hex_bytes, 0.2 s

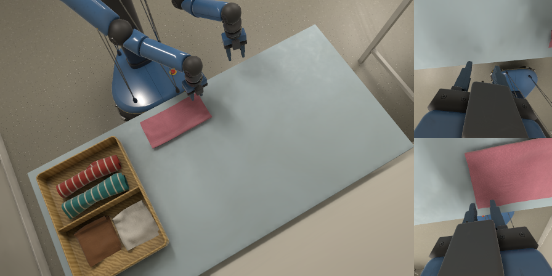R -103 1251 610, -2 100 -3, -85 -4 -52, 32. L 74 1206 775, 12 98 -19, -97 7 -21, 49. Base. Camera 1318, -4 95 31, 100 4 0

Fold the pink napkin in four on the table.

8157BD8068237C8877A8C7F37E07FA7E57DD7A67B1800800800
